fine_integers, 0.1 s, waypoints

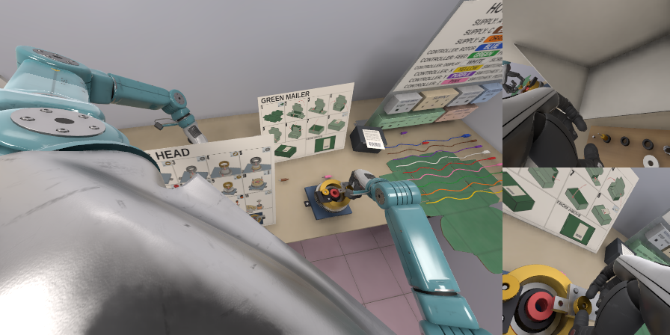R 518 -79 101, 0 0 -100, 94 35 0, 10, tips 17 29 106, 18 65 107, 6 44 69. L 281 460 106, 0 0 -100, 4 100 0, 11, tips 17 -28 107, 18 -66 107, 6 -44 74. Base. Head 39 58. Camera 85 43 674, 41 33 -85, 63 -78 0
51779,-7864,10061,-17904,-25808,58,979,1717,2939,10606,1763,6471,10691,635,4365,6936,28145,46011,10618,650,31409,-52,1145,1704,-2829,10658,1758,-6580,10745,640,-4368,7440,0,0,0,6806,10167

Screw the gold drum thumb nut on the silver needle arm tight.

51822,-7839,9944,-18979,-25104,64,582,1769,3152,10565,1776,6312,10658,631,4360,6989,28154,46023,10601,652,31412,-55,1160,1707,-2820,10659,1750,-6622,10757,653,-4379,7309,-11,9,-3,6804,10166
